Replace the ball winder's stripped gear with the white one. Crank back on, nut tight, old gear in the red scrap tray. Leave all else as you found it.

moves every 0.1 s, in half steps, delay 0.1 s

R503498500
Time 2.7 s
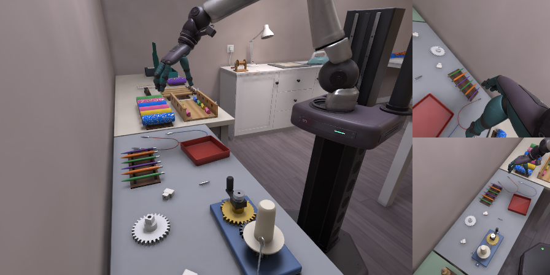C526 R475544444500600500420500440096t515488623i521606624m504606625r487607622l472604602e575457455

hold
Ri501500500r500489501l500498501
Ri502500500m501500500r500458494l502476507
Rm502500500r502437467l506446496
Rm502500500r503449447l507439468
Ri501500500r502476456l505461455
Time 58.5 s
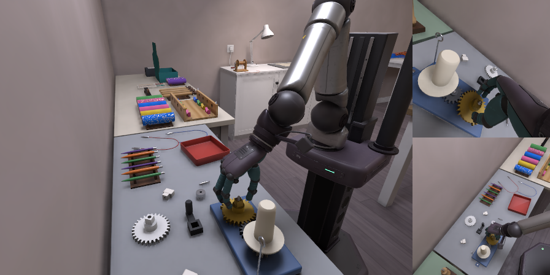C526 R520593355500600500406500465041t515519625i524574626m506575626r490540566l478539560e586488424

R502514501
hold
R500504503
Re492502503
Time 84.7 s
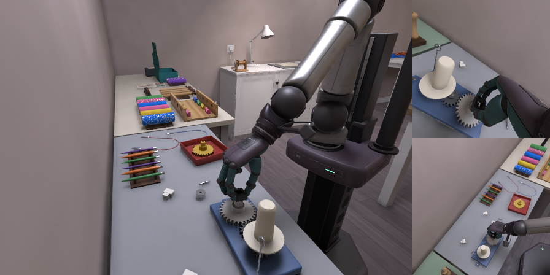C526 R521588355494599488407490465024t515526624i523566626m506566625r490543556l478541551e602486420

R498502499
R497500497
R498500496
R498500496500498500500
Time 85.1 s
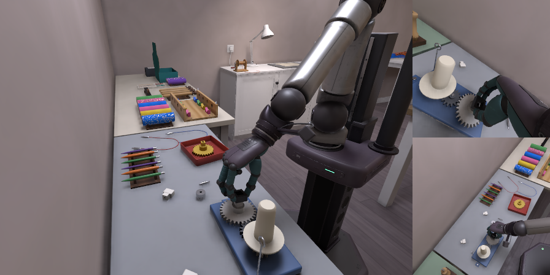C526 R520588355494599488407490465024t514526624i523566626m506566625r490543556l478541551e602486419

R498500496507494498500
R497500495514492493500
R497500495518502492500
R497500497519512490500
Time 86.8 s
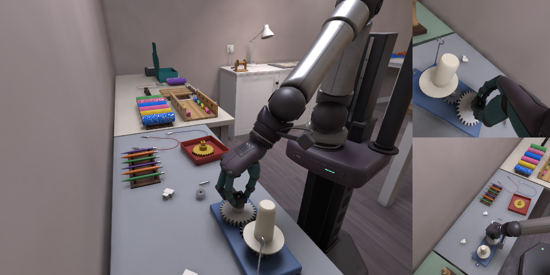C526 R520590354500600500407500464024t514526624i523565625m506566625r490543556l478541551e598488416

R500510503
R500508503
hold
hold
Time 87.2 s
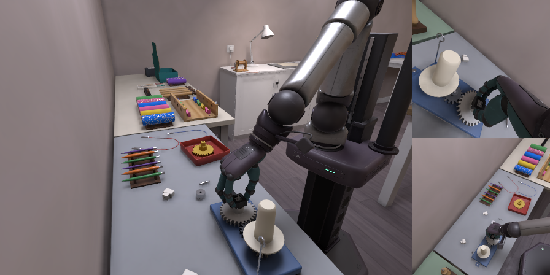C526 R520592354500600501407500464024t514526624i523565625m506566625r490543556l478541551e598488415

hold
hold
Rt501511498i500495499m500495499
Rt499500500i500499500m500499500
Rt500498500i500502500m500502500
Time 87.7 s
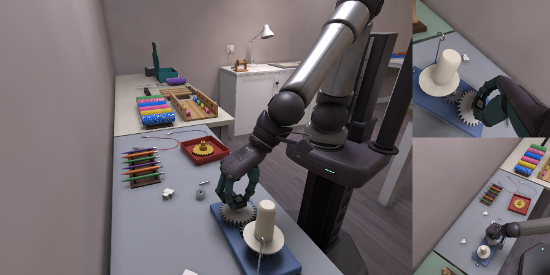C526 R520592354500600501407500464025t514525624i523566626m506566625r490543556l478541551e598488415

Rt500496500i499504500m500504500
Rt500496500i500508500m500506500r500499502l500499501
Rt501496500i500506500r500496504l501498505
Rt501499500r500499505l500499504
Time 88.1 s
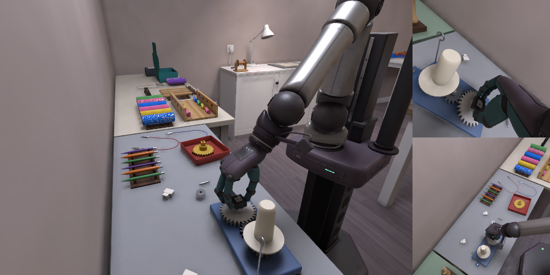C526 R520592354500600501407500464035t514521624i523571626m506571625r490543557l478541551e598488415

Rr500499503l500499503
Ri501500500r500501504l500499504
R502498501l501499504
R502488501r500501503l501500504
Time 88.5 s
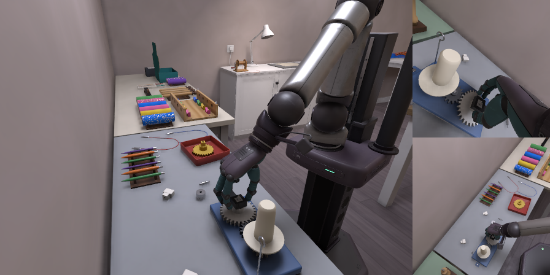C526 R520592354500600501407500464037t515520624i524573626m506573625r490541562l478539557e598488415

R502470501r500500502
R495446509500490500500
R482426521500470500500
R468426531498454499500r500499501
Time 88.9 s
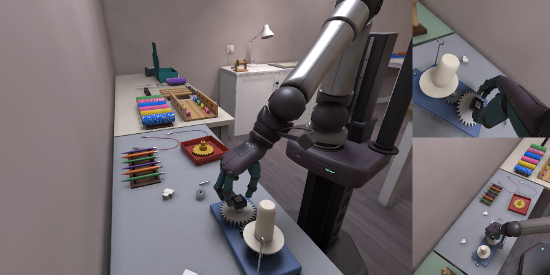C526 R520587355500600501408500461037t515521624i524573626m506573625r490541565l479539560e598486420

R462446538498444499500
R459470541500442500500
R458486540499438502500
R459496538499434502500
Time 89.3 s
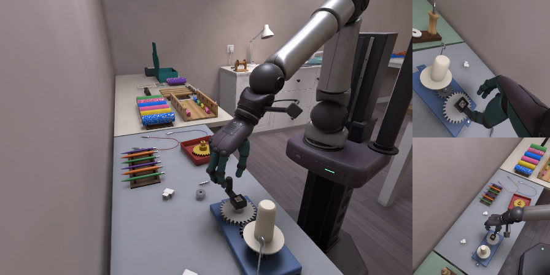C526 R513578361501600501424501435037t515521624i524573626m506573625r490541565l479539560e593486428

R459502538499428502500
R459510538499422502500
R458518540497416500500
R458528540497414500500
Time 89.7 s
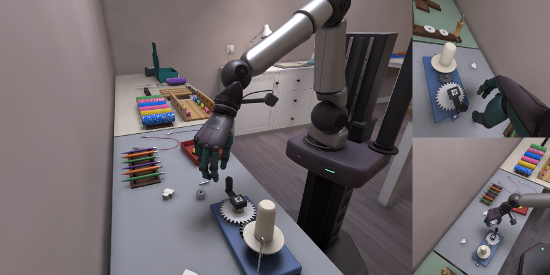C526 R506579367501600501458501409037t515521624i524573626m506573625r490541565l479539560e581489432

R458538540497414500500
R462554538499418502500
R466564534499428502500
R476562524500444500500
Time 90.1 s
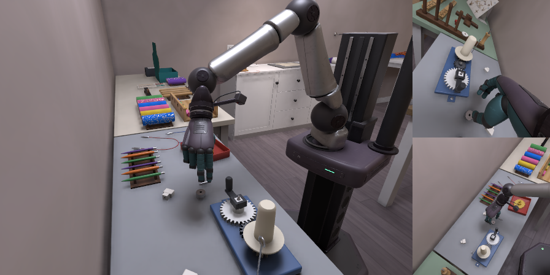C526 R499587373500600500506500400037t515521624i524573626m506573625r490541565l479539560e563497435

R487552515500462500500
R496538507500478500500
R499526504
R500516503
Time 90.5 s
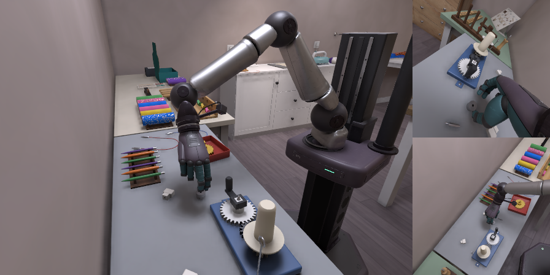C526 R497595375500600500528500404037t515521624i524573626m506573625r490541565l479539560e555503435

R502508501
R502504501
hold
hold
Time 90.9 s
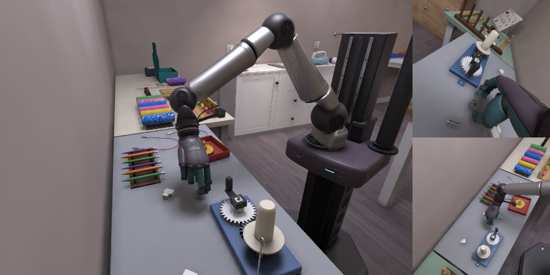C526 R497597375500600500529500404037t515521624i524573626m506573625r490541565l479539560e554503435

hold
R503512500
R503524500
R503530500
R502526501
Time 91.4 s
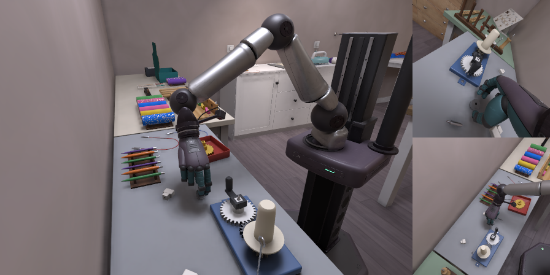C526 R497600375500600500528500404037t515521624i524573626m506573625r490541565l479539560e553504435

R502518501
R502512501
hold
hold
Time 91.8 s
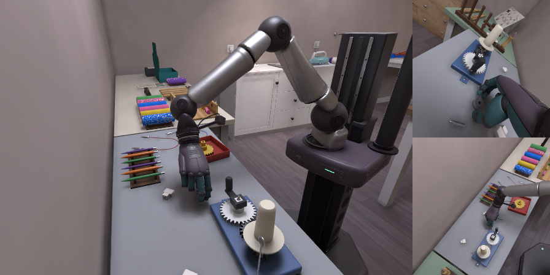C526 R497603375500600500529500404037t515521624i524573626m506573625r490541565l479539560e552505435

hold
Rt500505500i500494500m500495500
hold
Ri500493500m500495500
Rt500504500i500493500m500495500
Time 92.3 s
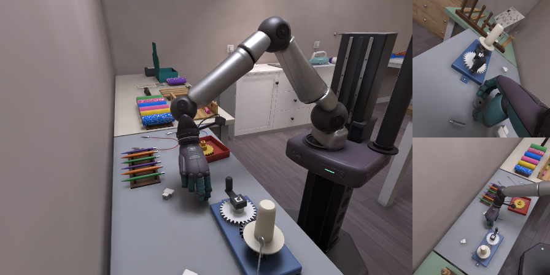C526 R497603375500600500529500404028t515525624i524568626m506568626r490541565l479539560e552505435

Rt500504500i500493500m500495500
Rt500504500i500493500m500495500
Rt500499500i499497499m500494500
Rt500503499i499497499m500498499
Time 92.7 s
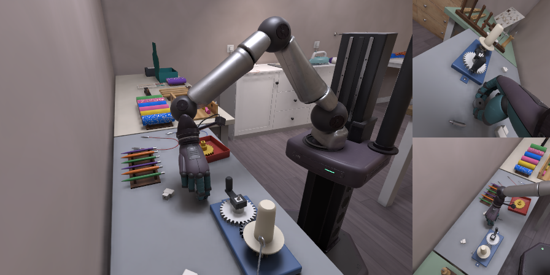C526 R497603375500600500529500404021t515527625i524561626m506563626r490541565l479539560e552505435

Rt501509498i499495498m500497498r500500499l500500498
Rt502516496i499494498m500496497r500500497
R502496501t502516496i499493498m500495498l501500497
R502480501i499492498m500494498r500500497
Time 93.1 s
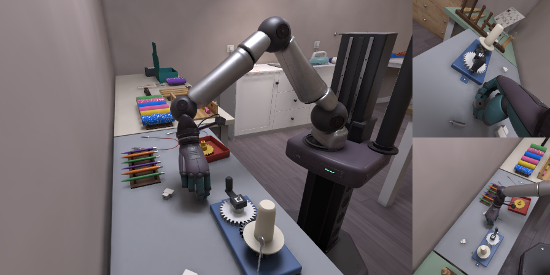C526 R497603375500600500529500404018t515528624i524561626m506563625r490541564l479539558e552505435

R503460500500494500500r500500497l501501497
R507434495499474502500t501514496m500493497
R512416489499448502500r500500497l500500498
R524408478500428500500l500500498
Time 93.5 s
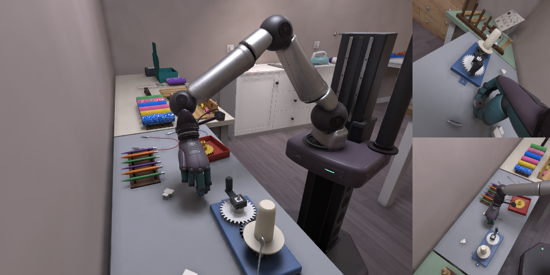C526 R497596375500600500536500407018t515528624i525560626m506563625r491541560l479540555e553504435

R536412470500420500500r499501497l500500498
R549422458501416498500
R559432450501416498500l500501498
R568446443501414498500
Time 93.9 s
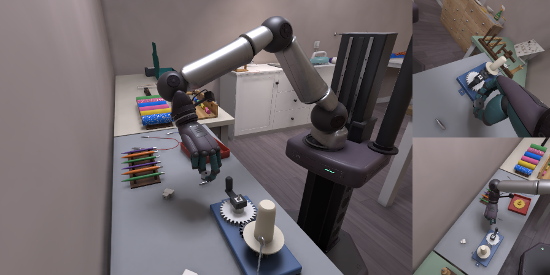C526 R503581369500600500574500433018t515528624i525560626m506563625r490541558l479540553e551506430

R574462439500416500500t502514496r500501499
R574486439500418500500
R567506444500422500500
R548524460501430498500r500501499l500501499
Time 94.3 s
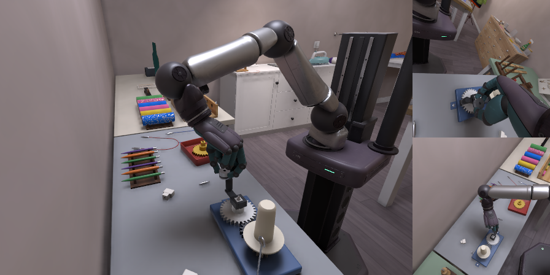C526 R514576360500600500596500471018t515528624i525560626m506563625r490542557l478541551e550508423

R528534477500440500500
R513532490500446500500
R505524497500454500500
R502516501500468500500
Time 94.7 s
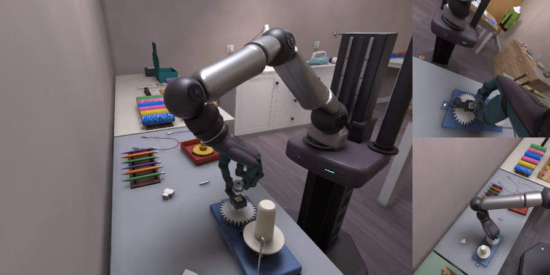C526 R520581355500600500599500513018t515528624i525560626m506563625r490543556l478542551e548514413

R502510501
hold
hold
R502500501
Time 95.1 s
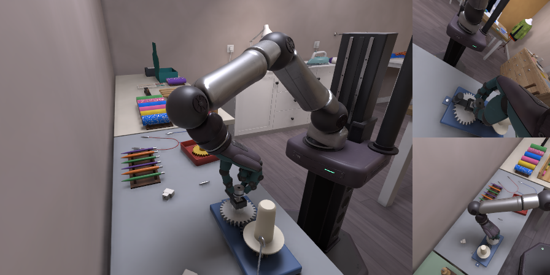C526 R520583354500600500597500523018t515528624i525560626m506563625r490543556l478542551e547515412

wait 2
R502502504
R502506504
R502508504
R502510504
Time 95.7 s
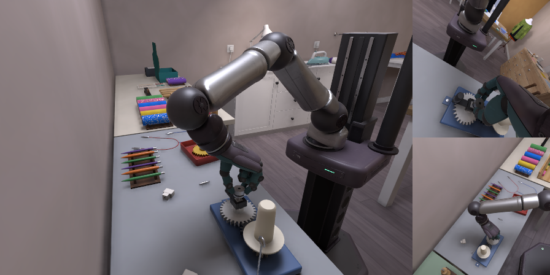C526 R520584355500600500597500523018t515528624i525560626m506563625r490543556l478542551e547515412

R500510503
R502510501
R502508501
R502508501
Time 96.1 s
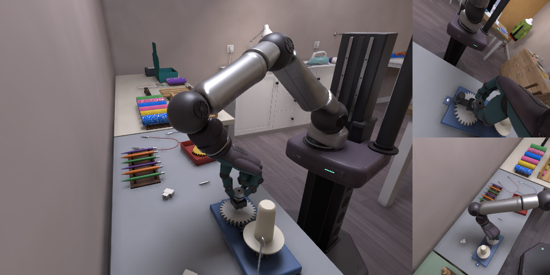C526 R520586355500600500597500523018t515528624i525560626m506563625r490543556l478542551e547515412

hold
hold
R502502501500544500500t503516496i498491497
R502502501500588500500t503517495m499493497
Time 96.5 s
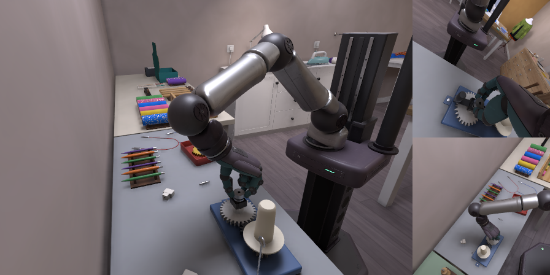C526 R520587355500600500597500522018t515528624i525560626m506562625r490543556l478542551e547515413

R500500503498622499500
R499500502498634499500
R499500502498638499500
R499500502500640500500
